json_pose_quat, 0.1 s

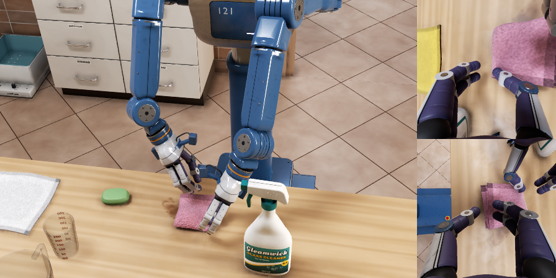R 577 -54 61, 12 51 -85, 99 -1 13, 21, tips 0 -20 145, 12 19 146, -12 19 147. L 684 2 38, 34 -42 -84, -93 0 -37, 21, tips 0 19 145, 12 -19 147, -12 -19 146. Camera 1586 227 1113, -73 -17 -66, -19 98 -5
{"right": {"position": [0.577, -0.054, 0.061], "rotation": [0.141, -0.670, -0.691, -0.232], "gripper": 0.021, "thumb": [0.000, -0.020, 0.145], "index": [0.012, 0.019, 0.146], "middle": [-0.012, 0.019, 0.147]}, "left": {"position": [0.684, 0.002, 0.038], "rotation": [0.016, 0.651, -0.705, 0.281], "gripper": 0.021, "thumb": [0.000, 0.019, 0.145], "index": [0.012, -0.019, 0.147], "middle": [-0.012, -0.019, 0.146]}}

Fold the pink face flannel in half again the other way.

{"right": {"position": [0.565, -0.039, 0.058], "rotation": [0.174, -0.678, -0.682, -0.212], "thumb": [0.000, -0.019, 0.145], "index": [0.012, 0.018, 0.146], "middle": [-0.012, 0.018, 0.146]}, "left": {"position": [0.685, 0.002, 0.037], "gripper": 0.022, "thumb": [0.000, 0.021, 0.145], "index": [0.012, -0.018, 0.147]}}
